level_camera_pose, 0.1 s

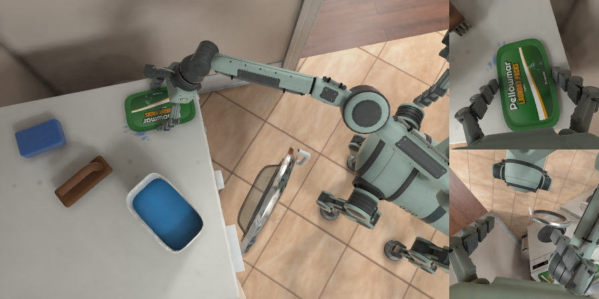R 424 664 328, 0 100 0, -54 0 -84, 116. L -178 869 349, -55 83 -12, -21 0 98, 111. Camera 1730, 0 97 26, 100 0 0
R606666332500600500446500416116 L455717337445583488479500598111

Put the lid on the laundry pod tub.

L455717337445583488479500598098
